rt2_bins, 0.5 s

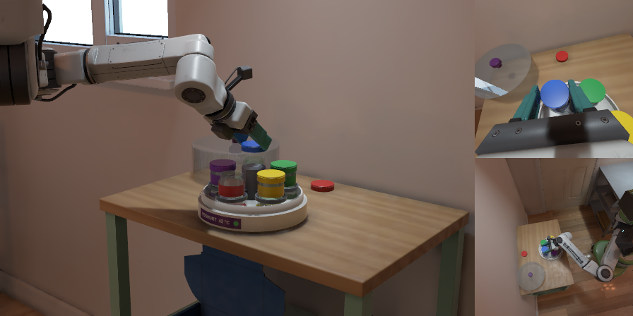R 898 -47 149, 76 -7 -64, -8 -100 0, 55. Camera -212 -854 469, 77 59 -25, 61 -79 0

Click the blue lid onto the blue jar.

0 128 127 123 128 128 128 137
